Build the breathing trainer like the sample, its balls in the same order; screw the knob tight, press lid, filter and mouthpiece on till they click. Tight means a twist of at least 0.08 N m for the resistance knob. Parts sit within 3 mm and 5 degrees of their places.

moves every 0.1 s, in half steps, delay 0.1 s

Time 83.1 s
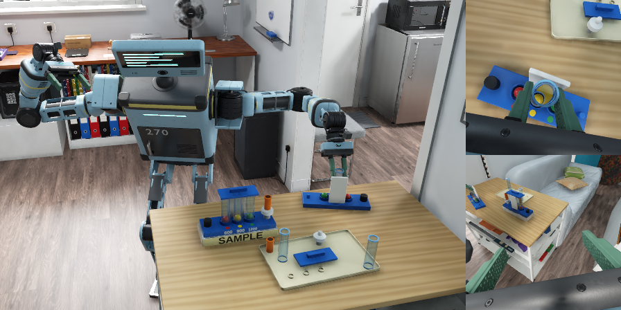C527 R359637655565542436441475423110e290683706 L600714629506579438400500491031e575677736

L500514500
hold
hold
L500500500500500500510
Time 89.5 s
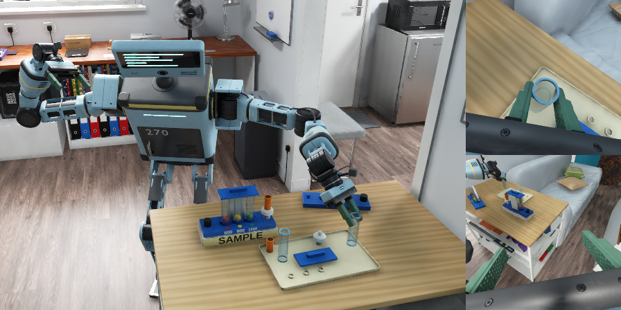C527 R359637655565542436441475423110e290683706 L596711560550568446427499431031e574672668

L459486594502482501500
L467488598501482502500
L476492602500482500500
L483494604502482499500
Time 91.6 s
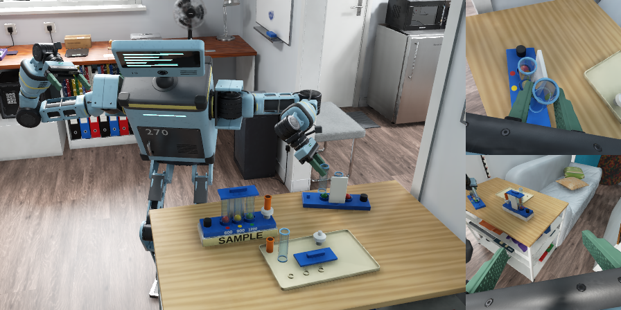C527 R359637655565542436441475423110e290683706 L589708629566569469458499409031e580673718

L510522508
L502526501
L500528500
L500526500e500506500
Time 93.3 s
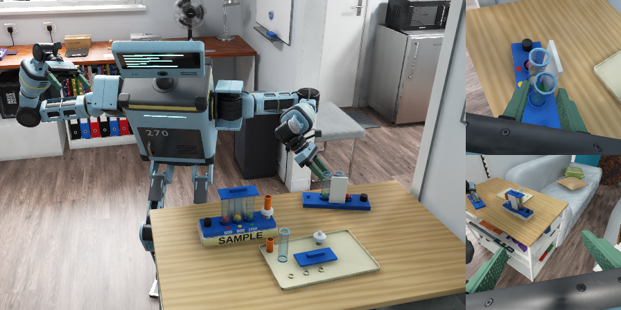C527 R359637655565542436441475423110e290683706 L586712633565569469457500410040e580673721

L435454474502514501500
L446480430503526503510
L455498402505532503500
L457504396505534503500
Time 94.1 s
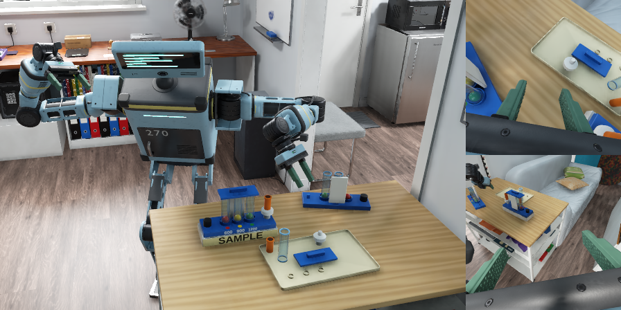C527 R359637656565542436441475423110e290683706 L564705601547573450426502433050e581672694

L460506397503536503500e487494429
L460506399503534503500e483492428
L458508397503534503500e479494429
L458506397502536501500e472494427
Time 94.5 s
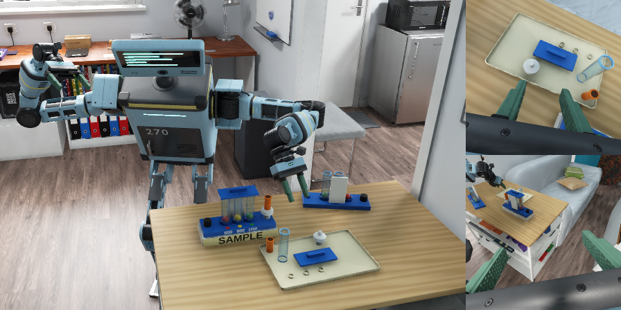C527 R359637655565542436441475423110e290683705 L556707578531576442411501454050e578671678

L460506399502536501500
L461506401503534503500
L463506409503530503500
L468504420503526503500
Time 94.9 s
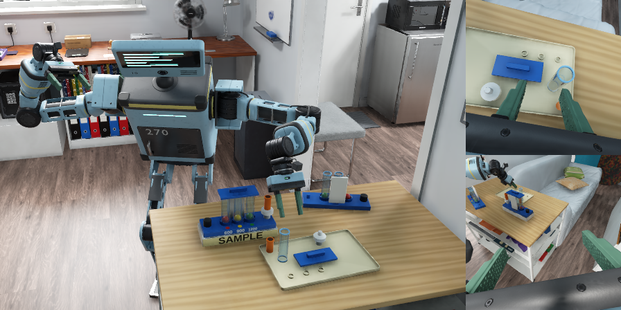C527 R359637655565542436441475423110e290683706 L547708556514578439402500478050e571670662

L478502442501520502500
L486502464500512500500
L495502483500506500500
L498500494
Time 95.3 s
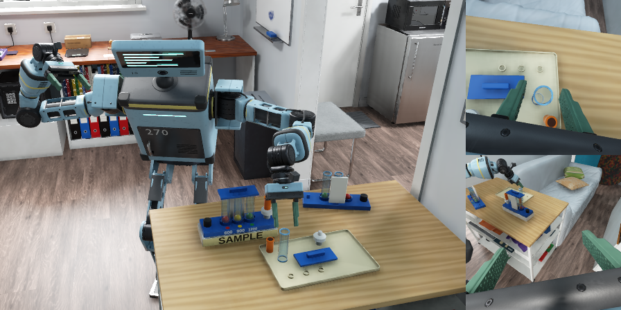C527 R359637655565542436441475423110e290683706 L542709545505579439400500491050e564670652

hold
hold
L500520500
L498540501e500506500
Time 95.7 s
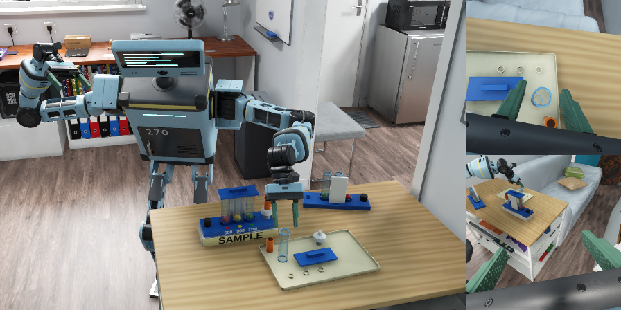C527 R359637655565542436441475423110e290683706 L542709545505579438400500491050e564671651

L498548501
L498540501498500501500
L499534502
L500522500
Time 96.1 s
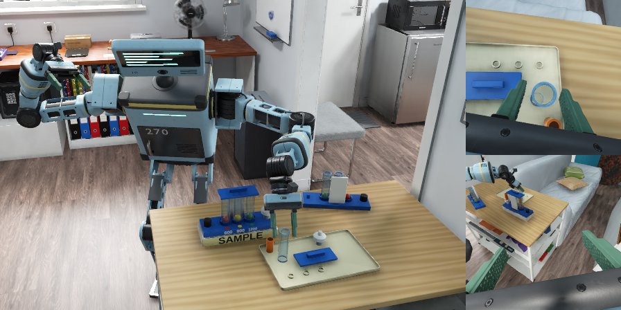C527 R359638655565542436441475423110e290683705 L542718545505578438400499491050e564673651

L500514500
hold
hold
L500498500500500500476
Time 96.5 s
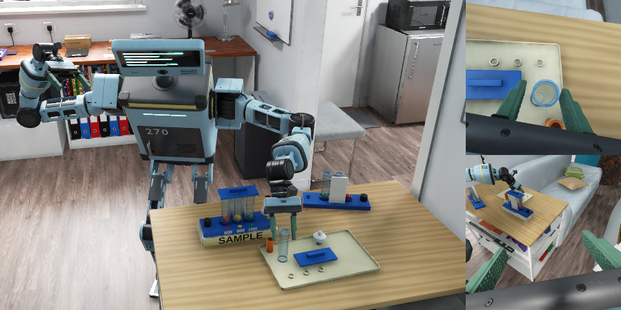C527 R359637655565542436441475423110e290683705 L542721545505578438400499491050e564674651

hold
hold
hold
hold
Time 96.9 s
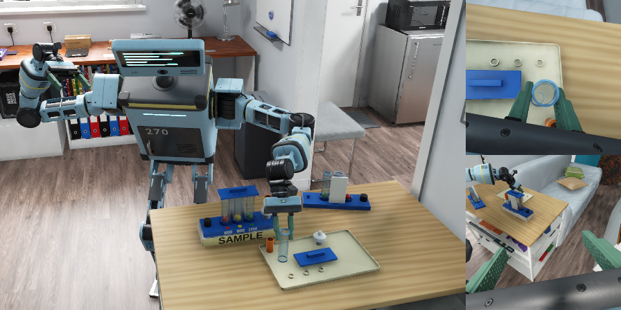C527 R359637655565542436441475423110e290683705 L542721545505578438400499491031e564674651

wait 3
L500492500
L500482500
L500462500
L500440500
L502414501
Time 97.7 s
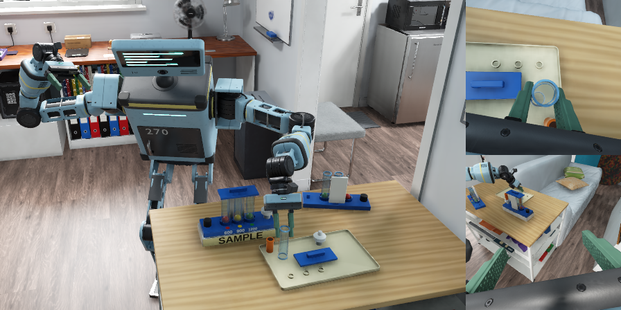C527 R359637655565542436441475423110e290683705 L542717545505578438400499491031e564673652

L503400503
L508392506e500460500
L512394513e499458502
L521394523
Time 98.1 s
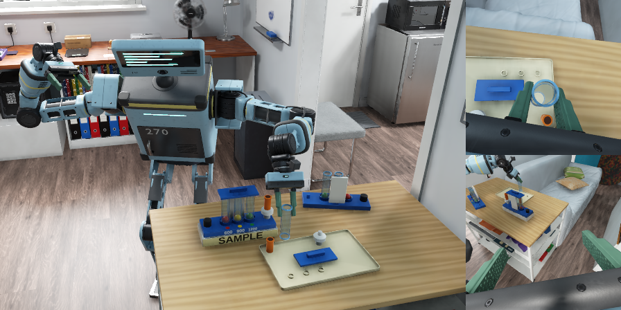C527 R359638655565542436441475423110e290683705 L543696546505578438400499491031e564666652

L530402533
L544420548
L556438561
L565456571502502499500
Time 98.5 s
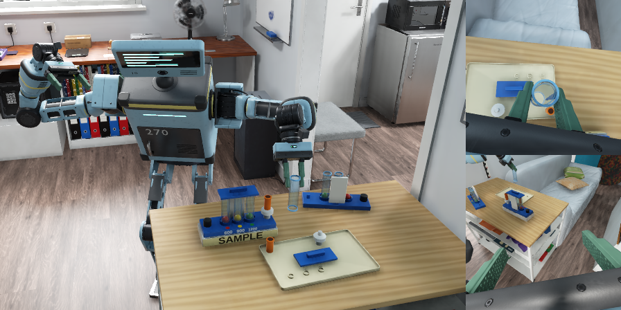C527 R359637655565542436441475423110e290683706 L549675553505578438400499491031e567660656

L568470577506506498500
L570480581508510498500
L570488583509516495500
L570492583511520495500
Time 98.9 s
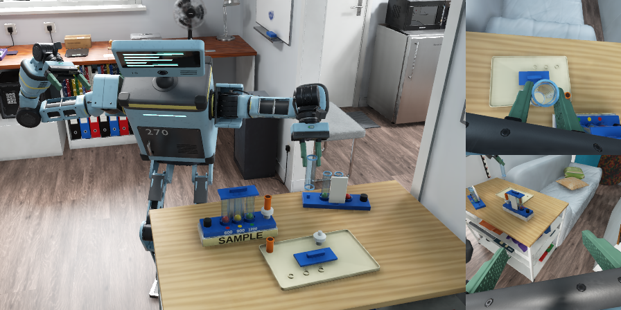C527 R359637655565542436441475423110e290683706 L564668570503580440400501496031e574661669

L568496583514522496500
L571500584514526498500
L568500583512528499500
L568500583511528501500
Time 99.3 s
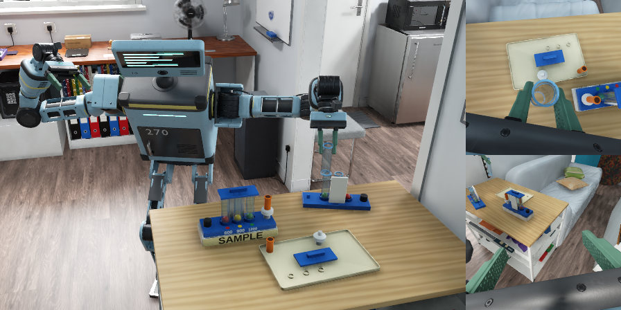C527 R359637655565542436441475423110e290683706 L581667591495586448401503516031e579665683

L568500583509530502500
L568502583507530502500
L568504583505532503500
L566514582504534505500
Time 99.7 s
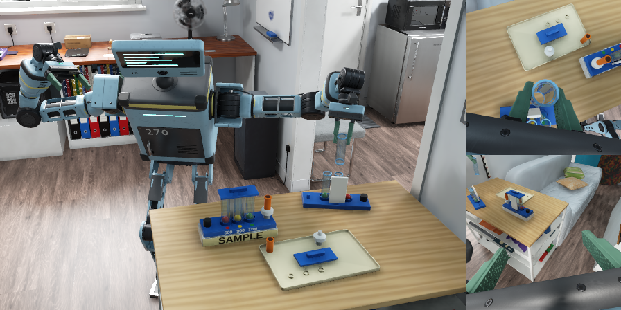C527 R359637655565542436441475423110e290683706 L595667609482588456407500537031e581666690

L563528578500536506500
L551554567496540507500
L539576552494540508500
L523592531492536508500
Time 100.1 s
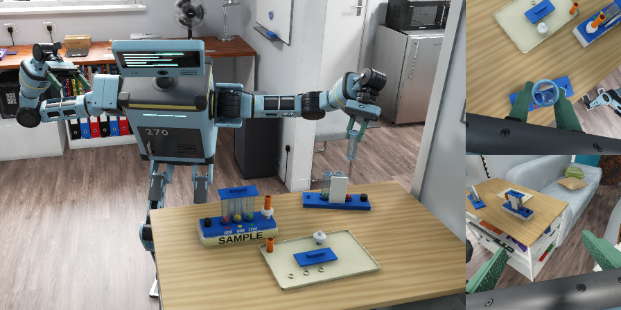C527 R359637656565542436441475423110e290683706 L607676625466586462422497562031e581669695

L509600516488532509500
Re500500500 L502594506488528508500e501520518
L499580502489522505500
L498556499491514505500
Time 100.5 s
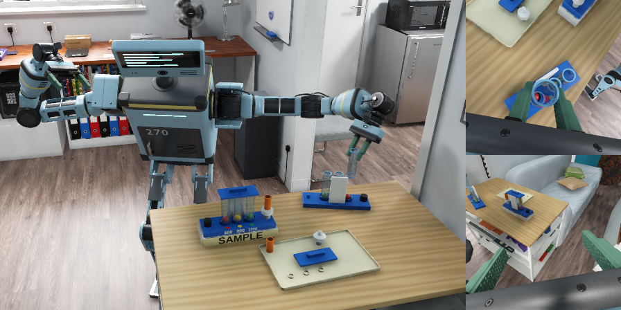C527 R359637656565542436441475423110e290683706 L609697628453580464438499579031e582673700

L498536501495508504500
L500516500
L500504500
L500500500
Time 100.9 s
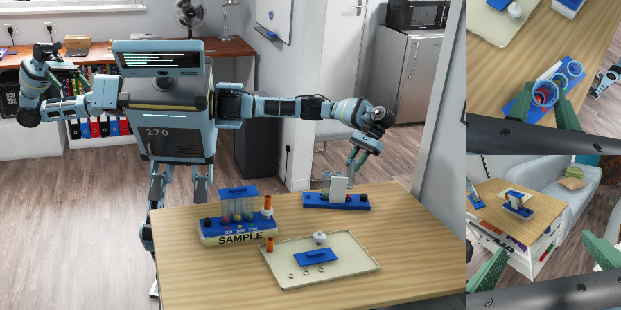C527 R359637655565542436441475423110e290683706 L609703628449578464442500582031e582673700

hold
L500502500
L499520502
L497536505
L499540502
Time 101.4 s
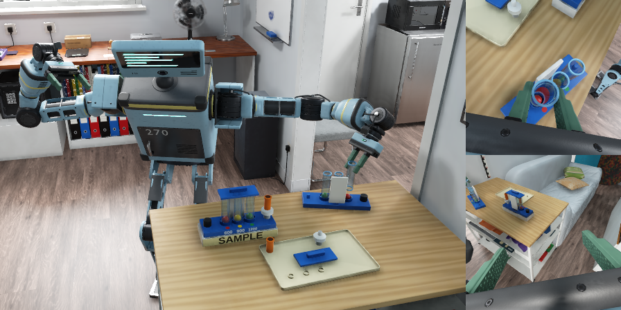C527 R359637655565542436441475423110e290683706 L609707629449578464442500582031e582674702

L500536500
L501532502499500498500
L499528502
L501524502
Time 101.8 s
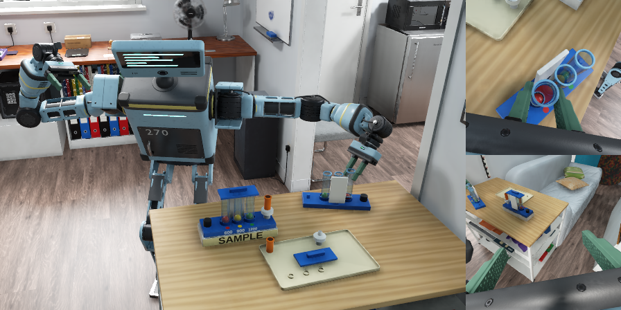C527 R359637655565542436441475423110e290683706 L609714629450579464442501582031e582674703

L500520500
L500512500
hold
hold
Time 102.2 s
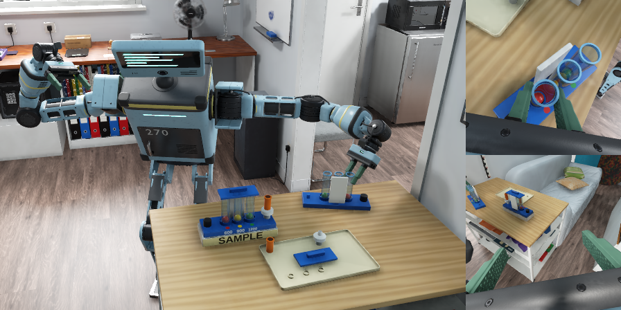C527 R359637656565542436441475423110e290683706 L609717629450578464442501582031e582674703

L500502500500500500510
L500502500500500500509
hold
hold
L499484498
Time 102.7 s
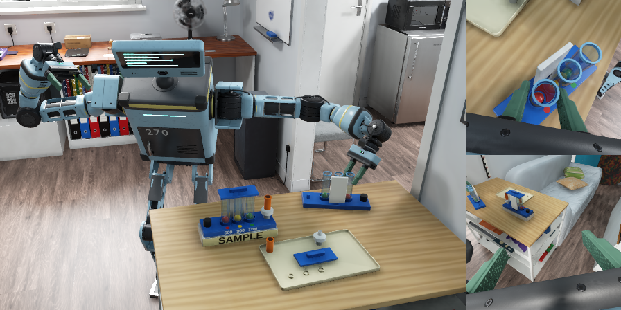C527 R359637655565542436441475423110e290683706 L609718629450578464442501582040e582674703

L499458498
L498432494502500499500
L492414486504496499500
L479430462509486495500
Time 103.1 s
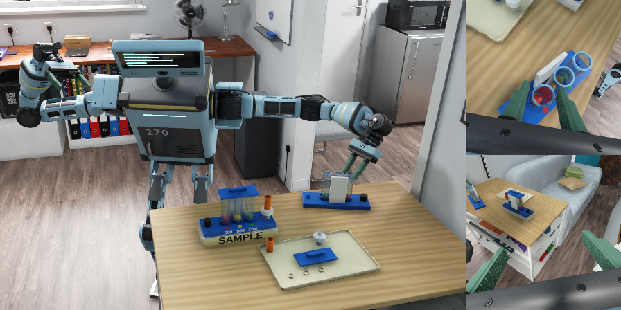C527 R359637656565542436441475423110e290683706 L609709629450579464442501582040e582673702

L465472431514472492500
L458510412516464489538
L454526407514462490500
L454532407512460491500
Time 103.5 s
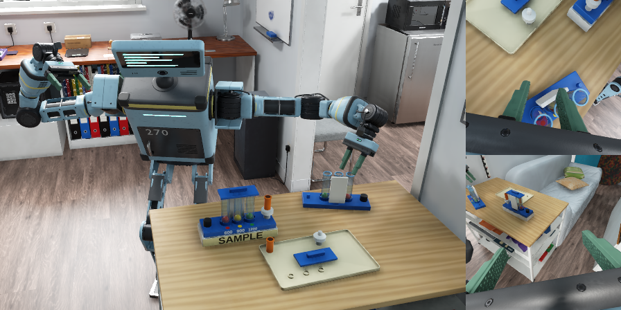C527 R359637655565542436441475423110e290683706 L602701615461584464428497570044e582671698

L454534407510458491500
L455534409506458490500
L457536410502458491500
L457536410498458492500
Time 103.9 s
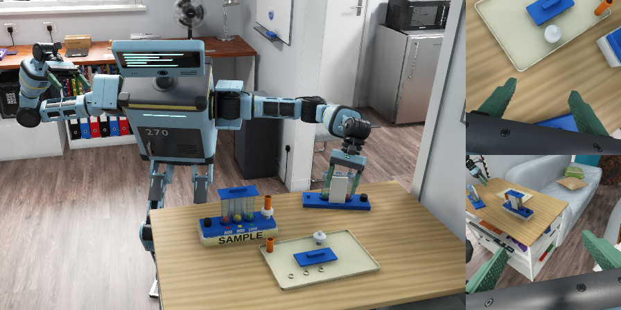C527 R359637655565542436441475423110e290683706 L591709592480590460409498541078e580671686

Re499500498 L456536408494456493500e485494446
L456536408492458494500e482490441
L456532406488458495500
L454536407487458497500
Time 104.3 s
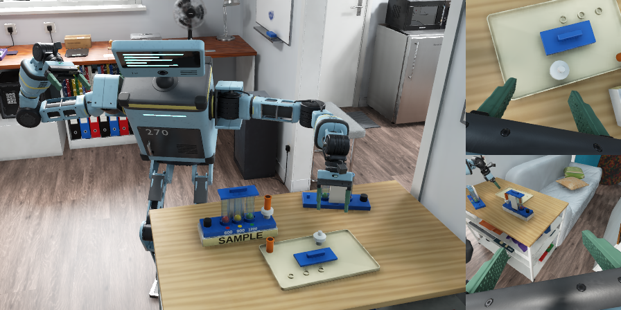C527 R359637655565542436441475423110e290683705 L583716575496589454401503515078e578670676

L456534406484458500500
L460532413482462501500
L463530423482468501500
L471522439484474502500
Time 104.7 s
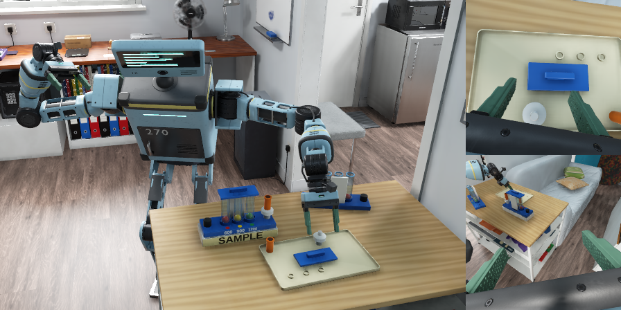C527 R359637655565542436441475423110e290683705 L572724553513582445402503482078e569672658

L483514459488482503500
L492508477494490502500
hold
hold
